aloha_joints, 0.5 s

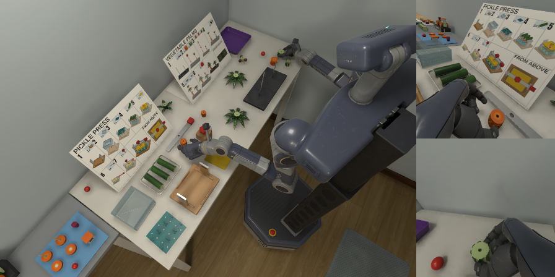R joints 70 40 -73 70 10 -32 95, 622 -453 32, 68 28 -68, 39 -92 0, 20, tips 15 22 124, 15 70 125, 6 43 71, -10 40 62, -21 40 56. L joints 52 -8 -28 108 -17 -46 76, 479 379 59, 72 -12 -68, -16 -99 0, 31, tips 15 -15 124, 15 -79 125, 6 -43 75, -10 -40 66, -21 -39 59. Torso joints 637. Base. Camera -77 639 1170, 40 -28 -87, -63 -78 -3
[0.914, -0.135, -0.491, 1.887, -0.296, -0.795, 1.330, 0.32, 0.015, -0.015, 0.124, 0.015, -0.079, 0.125, 0.006, -0.043, 0.075, -0.010, -0.040, 0.066, -0.021, -0.039, 0.059, 1.218, 0.697, -1.273, 1.217, 0.167, -0.559, 1.661, 0.21, 0.015, 0.022, 0.124, 0.015, 0.070, 0.125, 0.006, 0.043, 0.071, -0.010, 0.040, 0.062, -0.021, 0.040, 0.056, 0.637, 0.000, 0.000, 0.000]

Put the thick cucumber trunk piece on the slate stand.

[0.914, -0.135, -0.491, 1.885, -0.296, -0.794, 1.330, 0.32, 0.015, -0.015, 0.124, 0.015, -0.079, 0.125, 0.006, -0.043, 0.075, -0.010, -0.040, 0.066, -0.021, -0.039, 0.060, 1.327, 0.682, -1.314, 1.572, 0.168, -0.843, 1.649, 0.06, 0.015, 0.030, 0.122, 0.015, 0.061, 0.123, 0.007, 0.043, 0.065, -0.010, 0.041, 0.058, -0.021, 0.040, 0.053, 0.637, 0.000, 0.000, 0.000]
